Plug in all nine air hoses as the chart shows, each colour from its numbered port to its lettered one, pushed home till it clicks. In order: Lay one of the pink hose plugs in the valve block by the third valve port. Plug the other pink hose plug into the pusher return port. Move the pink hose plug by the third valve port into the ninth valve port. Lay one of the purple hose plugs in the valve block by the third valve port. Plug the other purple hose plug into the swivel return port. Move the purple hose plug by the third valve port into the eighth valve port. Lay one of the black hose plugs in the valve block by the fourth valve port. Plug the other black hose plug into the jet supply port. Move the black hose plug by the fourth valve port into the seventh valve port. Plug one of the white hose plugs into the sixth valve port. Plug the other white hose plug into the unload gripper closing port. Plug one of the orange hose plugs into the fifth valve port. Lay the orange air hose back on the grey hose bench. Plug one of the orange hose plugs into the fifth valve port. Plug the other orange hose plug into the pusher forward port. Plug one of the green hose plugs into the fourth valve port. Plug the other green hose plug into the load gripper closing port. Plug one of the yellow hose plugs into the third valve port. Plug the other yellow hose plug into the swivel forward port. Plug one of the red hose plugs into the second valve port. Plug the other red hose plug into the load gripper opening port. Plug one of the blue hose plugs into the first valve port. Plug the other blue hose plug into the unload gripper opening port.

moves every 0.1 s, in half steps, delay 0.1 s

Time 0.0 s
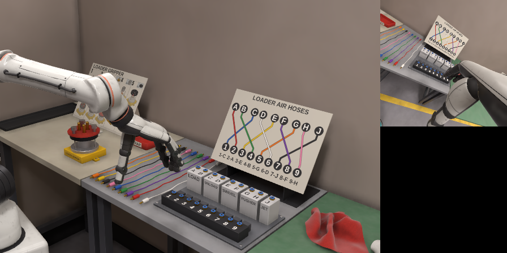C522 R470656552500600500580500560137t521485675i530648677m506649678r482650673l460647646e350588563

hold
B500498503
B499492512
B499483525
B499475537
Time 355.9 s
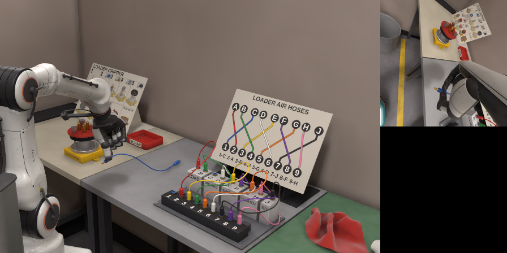C522 R436689635529593479498522598000t525553654i526579656m509564589r486561579l469559572e396588522

R546504491496516466500
R548506491498516466500
R550506491498518464500
R550508491496518464500
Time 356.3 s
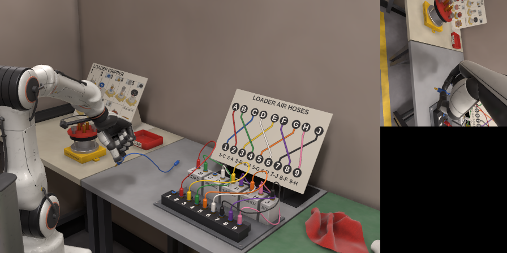C522 R448689633548583473517522596000t525553654i526579656m509564589r486561579l469559572e397588524

R552510491496518464500
R558512489496518462500
R562514489495520460500
R570516485495520458500
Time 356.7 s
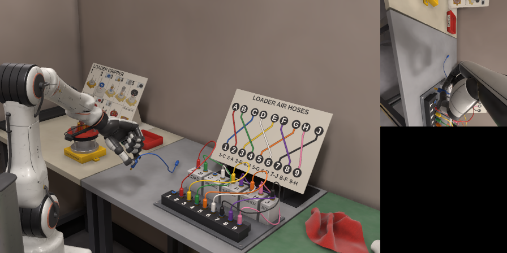C522 R461690631563568463536516592000t525553654i526579656m509564589r486561579l469559572e398588534

R574518483495520458500
R578522479495520458500
R582526475495520460500
R584530471498516466500
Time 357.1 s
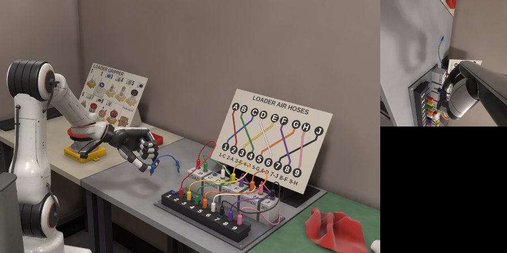C522 R478693626573548451553505585000t525553654i526579656m509564589r486561579l469559572e401591550

R574530473498508478500
R562534473496504486500
R544534477
R524528486
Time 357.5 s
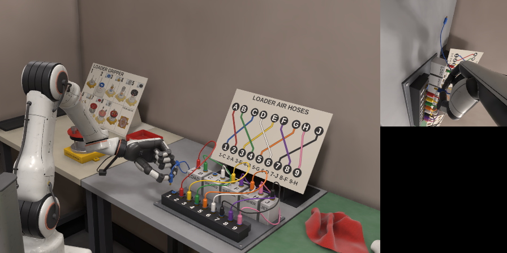C522 R491699622575540448557500582000t525553654i526579656m509564589r486561579l469559572e406594559

R510516492
Rt503523487i504479487
Rt503519490i504483490m500500499r500501499l500501499
Rt501515492i502486492m500501497r500502497l500501498
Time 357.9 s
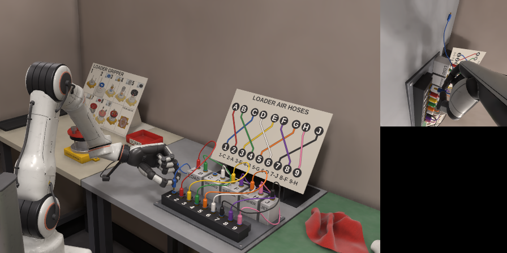C522 R492701621576539448557500582000t525553654i526579656m509564588r486561579l469560572e407594560

R502498498t501510494i502490495m500501498r499501498
Rm501500500r499500500l501500500
Rm500499502l501499501
hold
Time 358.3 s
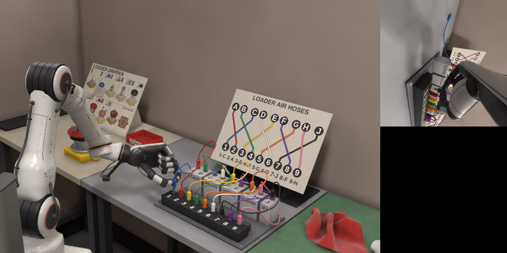C522 R492701621576539447557500582000t525552654i526579656m510564587r485562578l468560571e407594560

R500500498
R502504500t502512494i502489494m500500501r500500501l501500501
R502506500
R502508500
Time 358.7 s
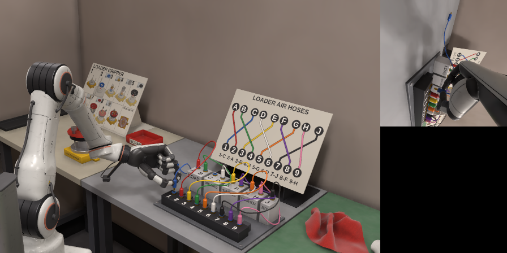C522 R493702621576539447557500582000t525552654i526579656m509564589r485561579l468560572e407595561

R500510498
R500510498
R498508498
Rt502514493i502488494
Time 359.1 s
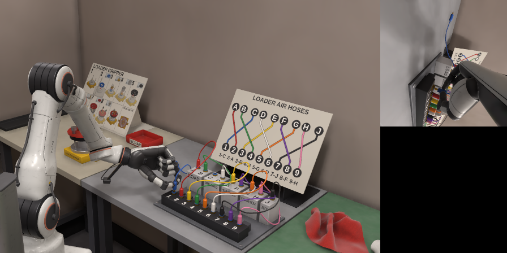C522 R492704621576539447557500582000t525552654i526579656m509564589r485561579l469560572e407596563

Rt502516491i503486492
Rt503519490i504483490
Rt503521488i504481488
R500502496504500498500t504524486i505478486
R498506496508500496500
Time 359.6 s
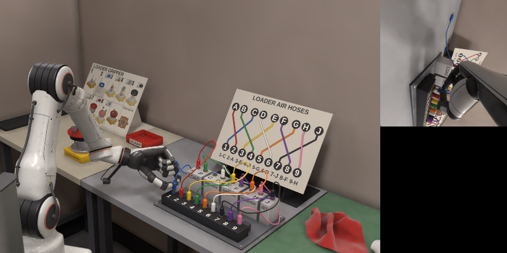C522 R492704621576539448557500582000t525553654i526579656m509564589r485561579l469560572e407596563

R496510496508500496500t504526486i505477486
R496514496
R498514496
R500516494
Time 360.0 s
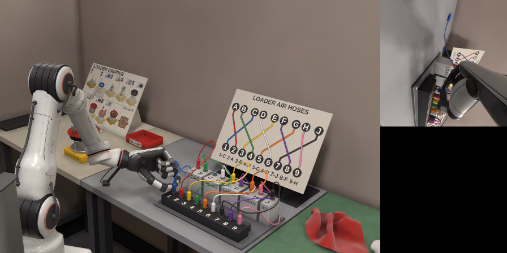C522 R492705621577540450557495582000t524553654i526580657m509564589r485561579l469560572e407596564

R500518494
R500522494
R500524494t505524486i505475484
R500518492
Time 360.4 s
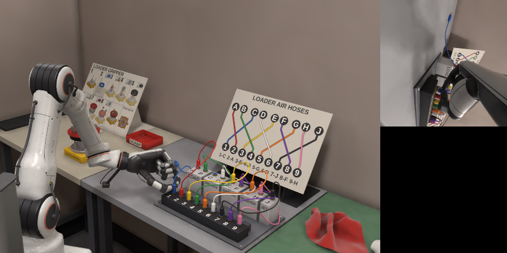C522 R492707621577540450557494582000t522554654i526580657m509564589r485561579l469560572e408597565

hold
R502516492
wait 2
R502508494t504513494i502485492
R500502498t500501499i500498499l500500501
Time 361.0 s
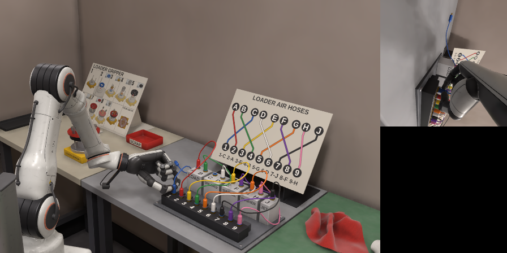C522 R492708621577540450557494582000t521554653i526580657m509564589r485561579l469560572e408597565

R502500498t500499500i500501500l500500501
R500496498t500498500i500502500l501500500
R486478510t500498500i500502500l500500499
R474458526504502502500t500498500i500502500
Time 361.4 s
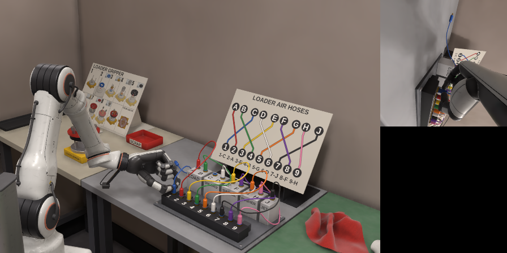C522 R491707621576540449557495582000t520552654i526582657m509564589r485561579l468560573e407596564

R477454554514506512500t502495500i500506499m500499505r500499502l500499502
R487462576524512520500t503495501m500499508r500497508l502497507
R499474590532514526500i499503500m500499508r500498506l503495506
R507484592538516530500t502498501m500500509r500498509l501499505
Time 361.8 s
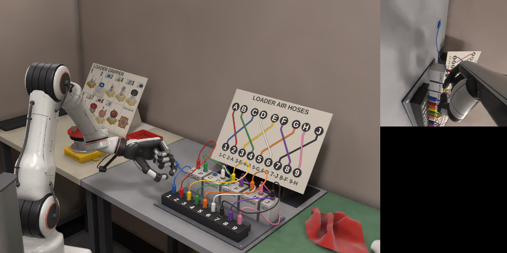C522 R487699635569553451563491577007t523547654i526588656m509563595r486559585l469557577e406596564

R513490584540516529500m500499508r500499507l500501504
R513490582542516529500m500498505r500499506l501500505
R513490576544516529500m500500503
R511492572544514529500l501500502
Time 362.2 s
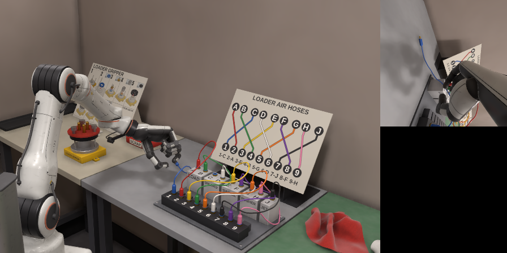C522 R488699654548579462575485565008t524545655i525588657m509561604r486557593l470556583e409599568

R513492570544514531500r500500501l500500501
R513494568544516531500
R515496570544516529500
R515502570542516529500
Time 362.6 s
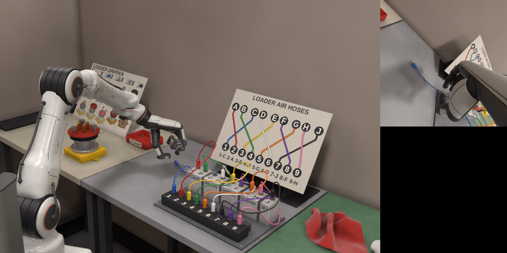C522 R489699672524596486586486550008t524545655i525588657m509562605r486557594l469556584e414601571

R513506572542516529500
R513514572544516529500
R513534568542516527500
R513554558538516526500
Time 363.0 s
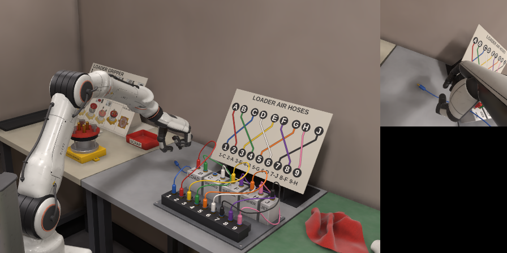C522 R491702690502599515593493535008t524545655i525588657m509562605r486557594l469556584e420606577

R509570542532512522500
R504574522524508516500
R502566506514504508500
R500548498
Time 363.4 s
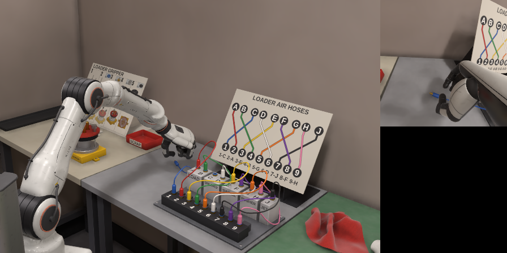C522 R492716699490594534596501527008t524545655i525588657m509562605r486557594l469556584e425612582

R500526496
R500508498
hold
hold
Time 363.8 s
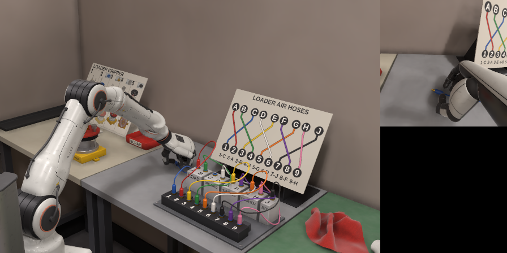C522 R492721700490593535596500527008t524545655i525588657m509562605r486557594l469556584e426613583

R498502500
R496504502
R496506506
R498506506
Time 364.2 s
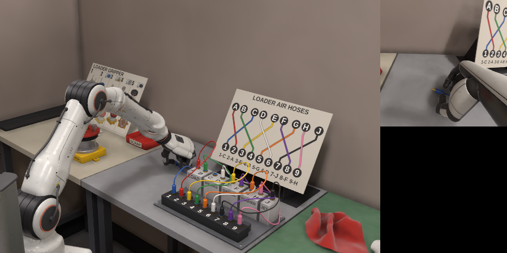C522 R492722700490593535596500527008t524545655i525588657m509562605r486557594l469556584e426614584

R498506506500498500500
R498504504
R498506502
R498506498
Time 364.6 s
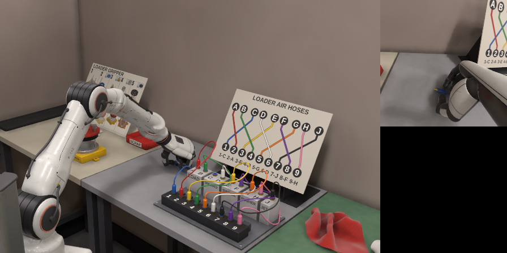C522 R491724702490593535596500528008t524545655i525588657m509562605r486557594l469556584e426615585

R500506498
R500506498
R500508498
R498510498
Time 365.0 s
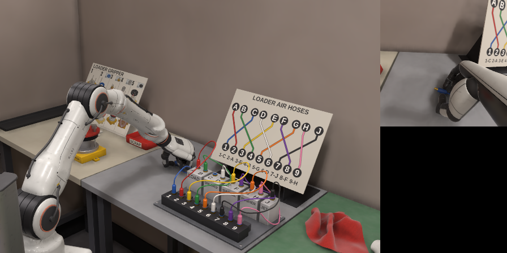C522 R491725702490593535596500528008t524546654i525587656m509562605r486557594l469556584e426616586

R500498498
hold
hold
R498498498
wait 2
Rt500505500i501495500
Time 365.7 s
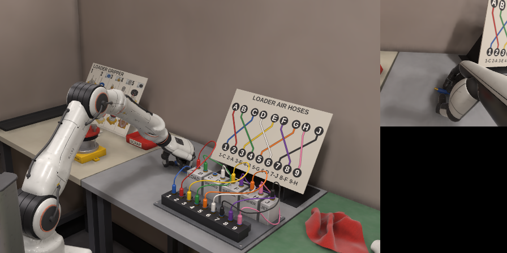C522 R491725702490593535596500528008t524546655i525588657m509562605r486557594l469556584e426616586

hold
Ri500495500
Rt500503500i500495500
R500496498i500499500
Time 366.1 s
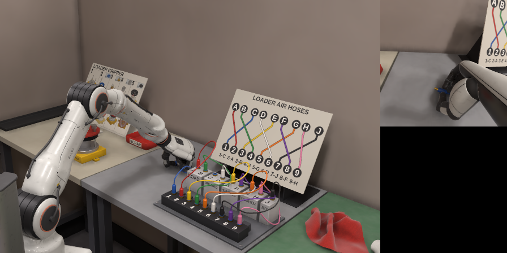C522 R491725702490593535596500528001t524550655i525582657m509562605r486557594l469556584e426616586

Rt501503498i501496498r500500499
Rt502512493i503487492m500500496r500500496l501500497
Rt503521488i505478486l501501496
Rt503522487i504478486m500500495r500500496
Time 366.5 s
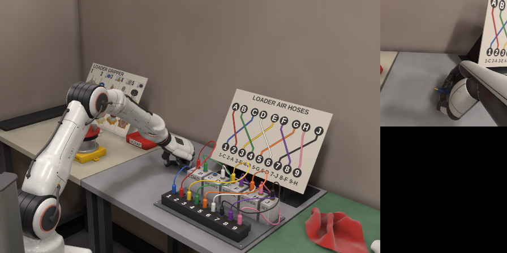C522 R491725702490593535596500528000t525552653i526579655m509562602r486557591l470556582e426616586

Rt504524487i505478487m500500495r500500496l501501496
Rt503522489i504479488r500500496
R498496498t502518492i503482491m500500496r500501496l501501497
R500482494t501514493i502486493m500500496r500501496l500501497
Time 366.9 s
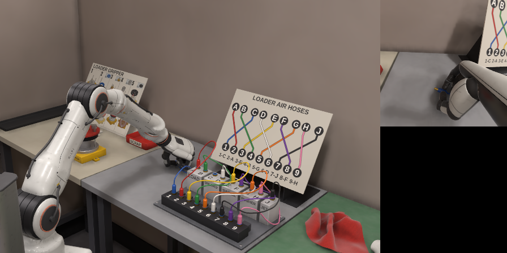C522 R491725702490593535596500528000t525553654i528579656m509562596r486557586l470557577e426616586

R500458488t501510495i500490495m500500496r500501496l500501497
R502432478496498496500t501511494i500489494m500500496r500501496l500501497
R504416468490496492500m500500496r500501496l500501497
R505406458482494490500t502514492i503487492m500501497r499501497
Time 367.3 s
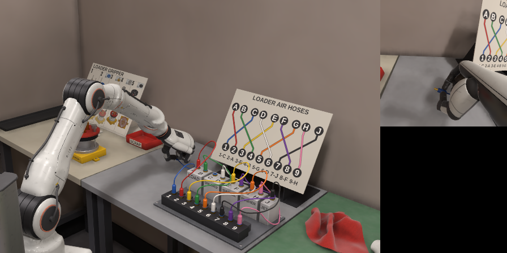C522 R492712697492594532596498529000t525552654i526579656m509562591r486559581l469559573e423609580

R507404448476492486500t502517491i503484491m500502498r499502498
R507404442472490482500t502519490i503482489
R509404436468490480500t503521488i504480487r500502499
R511410436466490480500t504524486i505478485
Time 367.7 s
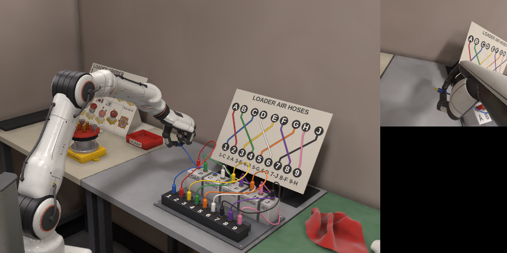C522 R494692684503599513593492536000t525553654i527579656m509564589r486560579l469559572e418602571

R513416436466488480500
R515422436464486478500
R519424434462488478500
R525430436462488478500
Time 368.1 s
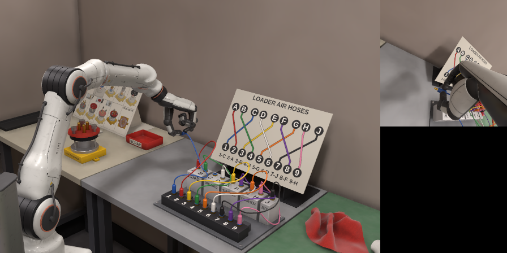C522 R499674668519598489588489546000t525553654i526579656m509564589r486561579l469559572e415598564

R531432436462488476500
R537436436462488474500
R541440435462488476500
R549444431460488477500
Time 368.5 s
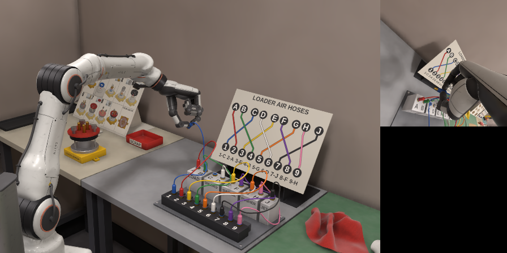C522 R508660654537587466581488558000t525553654i526579656m509564589r486561579l469559572e413596561

R555450429462488476500
R561472433464488476500
R569500433464488474500
R557544451466488476500
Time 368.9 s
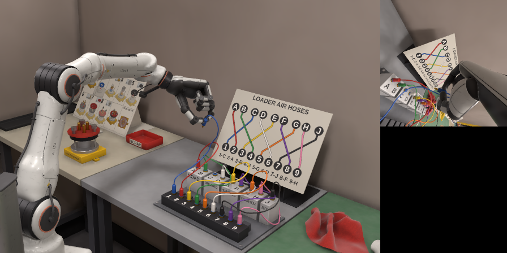C522 R522653638554567449573492568000t525553654i526579656m509564589r486561579l469559572e414594557

R536584480468490478500
R518608500470490480500
R508612510476492484500
R504602510482492486500
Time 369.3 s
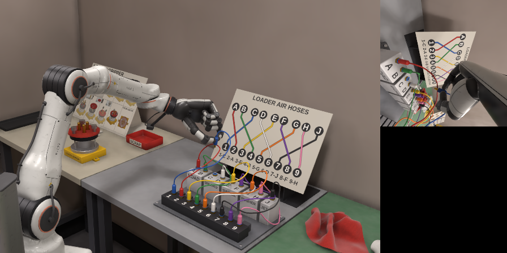C522 R528673636566547441568498573000t525553654i526579656m509564589r486561579l469559572e418599565

R502590506486494490500t503525486i505476485
R502568500492496494500
R500554498496498498500
R500536500t503523487i504477486
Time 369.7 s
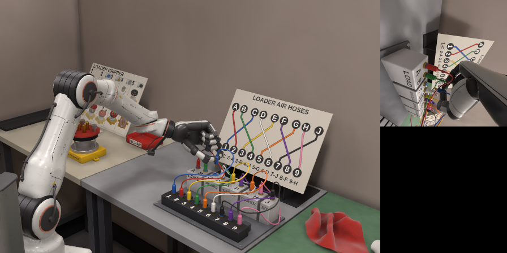C522 R529689637570539439566500575000t525553654i526579657m509564589r486561579l469559572e422604573

Rt503521489i504479488
Rt502517491i503483490m500500499r499501499l500501499
Rt501513494i502487493m500500498r499501498
Rm500500499r500501499
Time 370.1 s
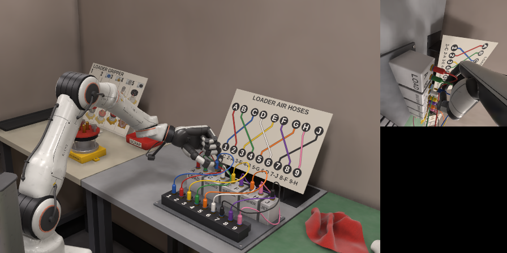C522 R529691637570539440566500576000t524552655i526579657m510564588r485561578l468560571e422605574

hold
R498502500m500500501l501499501
R496506502
R496508504
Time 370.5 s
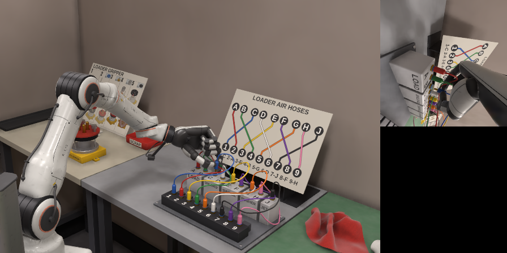C522 R529692638570539440566500576000t524552655i527579657m509564588r486562578l469560572e422605574

R498508502
R498508500
R498508498
R498508498
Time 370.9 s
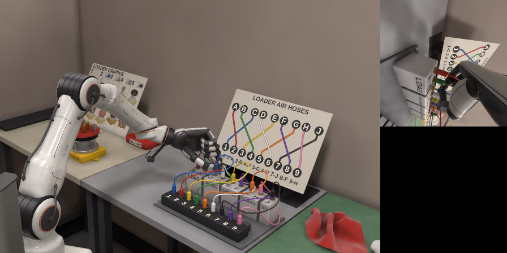C522 R529694638570539440566500576000t524552655i527579657m509564588r486562579l469559572e423606575

R498506498
Rt502516492i502485491m500500501r499500501
Rt502518491i503482490
Rt503521489i504480488
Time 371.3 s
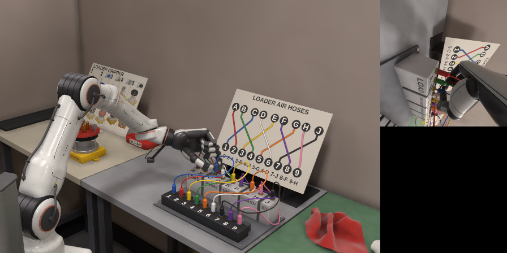C522 R529694638570539440565500576000t524552655i526579657m509564589r485561579l469559572e423606576

Rt504524487i505477486
Rt504526486i505476484
Rt504527485i505474483
hold
